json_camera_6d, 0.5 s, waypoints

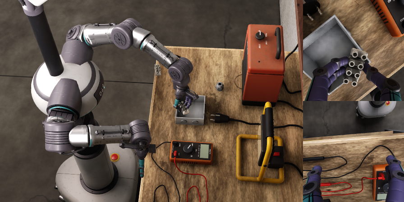R -24 187 1526, 6 55 83, 10 -83 55, 83, tips 0 -50 96, 8 49 97, -8 49 97. L 111 21 1682, 10 71 69, -75 51 -42, 18, tips 0 16 96, 8 -11 97, -8 -15 96. Camera 1492, -6 -55 -83
{"right": {"position": [-0.024, 0.187, 1.526], "rotation": [-0.993, -0.055, 0.107, 0.105, -0.832, 0.545], "gripper": 0.083, "thumb": [0.000, -0.050, 0.096], "index": [0.008, 0.049, 0.097], "middle": [-0.008, 0.049, 0.097]}, "left": {"position": [0.111, 0.021, 1.682], "rotation": [0.650, 0.480, -0.589, -0.753, 0.509, -0.417], "gripper": 0.018, "thumb": [0.000, 0.016, 0.096], "index": [0.008, -0.011, 0.097], "middle": [-0.008, -0.015, 0.096]}}

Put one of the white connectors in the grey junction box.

{"right": {"position": [-0.024, 0.187, 1.526], "rotation": [-0.993, -0.055, 0.107, 0.104, -0.832, 0.545], "gripper": 0.083, "thumb": [0.000, -0.050, 0.096], "index": [0.008, 0.049, 0.097], "middle": [-0.008, 0.049, 0.097]}, "left": {"position": [0.129, 0.046, 1.735], "rotation": [0.669, 0.445, -0.595, -0.732, 0.533, -0.425], "gripper": 0.003, "thumb": [0.000, 0.004, 0.092], "index": [0.008, 0.000, 0.093], "middle": [-0.008, -0.006, 0.094]}}
